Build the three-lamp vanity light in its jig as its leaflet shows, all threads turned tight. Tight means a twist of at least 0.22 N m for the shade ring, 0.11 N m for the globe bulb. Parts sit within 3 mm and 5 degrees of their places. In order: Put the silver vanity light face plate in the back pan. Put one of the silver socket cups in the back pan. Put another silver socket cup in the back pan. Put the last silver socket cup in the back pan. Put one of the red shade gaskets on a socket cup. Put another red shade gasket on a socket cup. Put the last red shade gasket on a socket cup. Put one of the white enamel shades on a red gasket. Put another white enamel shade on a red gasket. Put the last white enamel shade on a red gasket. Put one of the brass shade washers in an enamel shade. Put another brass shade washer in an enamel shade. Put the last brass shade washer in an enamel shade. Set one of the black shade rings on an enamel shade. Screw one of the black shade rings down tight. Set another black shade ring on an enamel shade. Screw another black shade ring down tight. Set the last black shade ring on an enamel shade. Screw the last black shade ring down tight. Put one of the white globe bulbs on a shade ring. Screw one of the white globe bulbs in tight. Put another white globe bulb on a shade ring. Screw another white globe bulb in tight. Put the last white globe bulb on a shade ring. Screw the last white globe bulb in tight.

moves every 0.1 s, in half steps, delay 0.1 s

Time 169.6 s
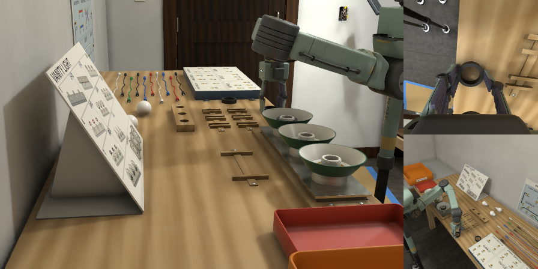C519 R560599620500600500403500476052e544533530

R501438435500462500500
R500446404499442499500e537496403
R499448385499432499500e548508386
R499452383499432499500e565494385
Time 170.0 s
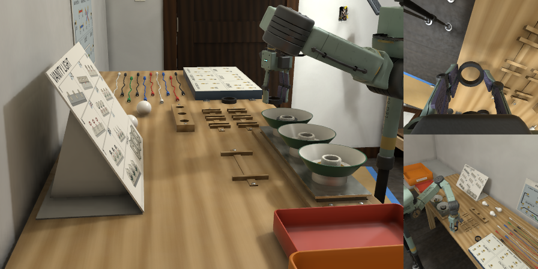C519 R560587607499600501413500451052e550529516

R501452380499430499500e586480386
R501452380497428497500e598480391
R500458378497428497500e608488398
R500464376499428499500e617496407
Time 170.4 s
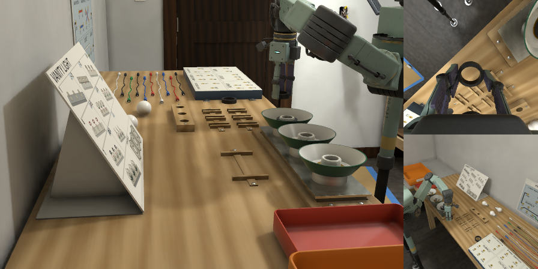C519 R560577582500600501448501415052e567527492

R503472375499426499500
R501478374499424499500
R500490376499426499500e639496444
R500498373499424499500e643496457
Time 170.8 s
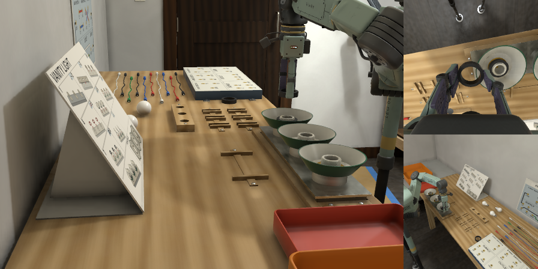C519 R560570555500600501499501400052e594527473

R501504368499422499500e635506468
R501506374497426500500
R498508377497428500500
R500508387497432500500
